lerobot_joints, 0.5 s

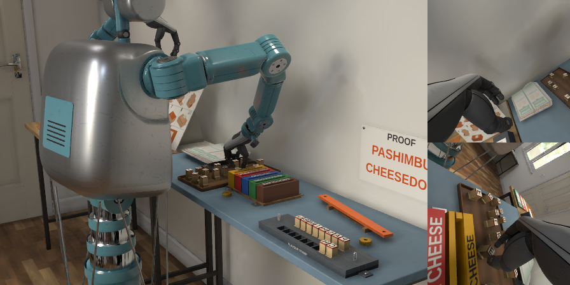R joints 112 17 -145 93 9 18 42, 483 -45 54, 31 15 -94, -43 90 0, 11, tips 15 28 124, 15 65 126, 6 44 75. L joints 108 58 -49 127 87 -112 63, 411 250 429, 0 0 -100, -100 0 0, 39, tips 15 -19 124, 24 -74 125, 6 -74 125. Torso joints 255. Base. Camera -729 -1403 589, 61 75 -24, 77 -64 -3
{"right_j1.pos": 112.0, "right_j2.pos": 17.0, "right_j3.pos": -144.6, "right_j4.pos": 92.8, "right_j5.pos": 9.5, "right_j6.pos": 18.5, "right_j7.pos": 42.4, "right_grip.pos": 11, "right_thumb_x.pos": 15.2, "right_thumb_y.pos": 28.4, "right_thumb_z.pos": 124.5, "right_index_x.pos": 15.1, "right_index_y.pos": 65.0, "right_index_z.pos": 125.8, "right_middle_x.pos": 6.4, "right_middle_y.pos": 43.5, "right_middle_z.pos": 74.5, "left_j1.pos": 107.9, "left_j2.pos": 57.7, "left_j3.pos": -48.7, "left_j4.pos": 127.1, "left_j5.pos": 87.5, "left_j6.pos": -111.8, "left_j7.pos": 63.4, "left_grip.pos": 41, "left_thumb_x.pos": 15.1, "left_thumb_y.pos": -19.5, "left_thumb_z.pos": 124.1, "left_index_x.pos": 23.7, "left_index_y.pos": -73.9, "left_index_z.pos": 125.5, "left_middle_x.pos": 5.9, "left_middle_y.pos": -73.9, "left_middle_z.pos": 125.3, "t1.pos": 255.5, "forward.pos": 0.0, "left.pos": 0.0, "turn_left.pos": 0.0}

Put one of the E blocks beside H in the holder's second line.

{"right_j1.pos": 109.3, "right_j2.pos": 16.9, "right_j3.pos": -144.1, "right_j4.pos": 91.1, "right_j5.pos": 9.1, "right_j6.pos": 17.9, "right_j7.pos": 41.4, "right_grip.pos": 6, "right_thumb_x.pos": 15.2, "right_thumb_y.pos": 32.4, "right_thumb_z.pos": 124.5, "right_index_x.pos": 15.6, "right_index_y.pos": 59.5, "right_index_z.pos": 125.8, "right_middle_x.pos": 6.3, "right_middle_y.pos": 43.1, "right_middle_z.pos": 74.3, "left_j1.pos": 107.9, "left_j2.pos": 57.8, "left_j3.pos": -48.7, "left_j4.pos": 127.1, "left_j5.pos": 87.4, "left_j6.pos": -111.8, "left_j7.pos": 63.4, "left_grip.pos": 41, "left_thumb_x.pos": 15.2, "left_thumb_y.pos": -19.2, "left_thumb_z.pos": 124.2, "left_index_x.pos": 23.8, "left_index_y.pos": -73.2, "left_index_z.pos": 125.6, "left_middle_x.pos": 5.9, "left_middle_y.pos": -74.1, "left_middle_z.pos": 125.3, "t1.pos": 255.4, "forward.pos": -0.1, "left.pos": 0.0, "turn_left.pos": 0.0}
